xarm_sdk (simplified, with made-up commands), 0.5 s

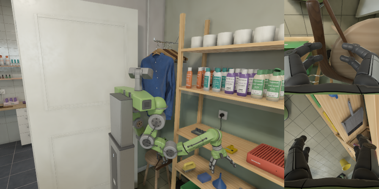R 443 -467 883, 30 -13 -95, 84 -44 32, 126, tips 18 -74 147, 18 74 147, -18 74 147, -18 -74 147. L 435 234 489, -5 5 -100, -9 99 6, 45, tips 18 31 131, 18 -30 130, -18 -30 131, -18 30 130. Camera -483 -1066 1580, 45 87 -20, 89 -46 1
right.set_servo_cartesian([442.6, -466.7, 883.4, 161.0, -1.2, 62.4])
right.set_gripper_position(850)
right.move_thumb(18.4, -73.8, 146.7)
right.move_index(18.4, 73.7, 146.7)
right.move_middle(-18.4, 73.7, 146.7)
right.move_ring(-18.4, -73.6, 146.7)
left.set_servo_cartesian([435.1, 234.3, 489.1, 176.7, -2.8, -174.6])
left.set_gripper_position(305)
left.move_thumb(18.4, 31.0, 130.9)
left.move_index(18.4, -30.2, 130.4)
left.move_middle(-18.4, -30.2, 130.6)
left.move_ring(-18.4, 30.2, 130.3)

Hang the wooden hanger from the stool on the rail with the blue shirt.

left.set_servo_cartesian([443.0, 215.7, 482.7, 178.9, -1.0, -171.8])
left.set_gripper_position(318)
left.move_thumb(18.4, 31.5, 130.6)
left.move_index(18.4, -31.2, 130.2)
left.move_middle(-18.4, -31.2, 130.5)
left.move_ring(-18.4, 31.1, 130.1)
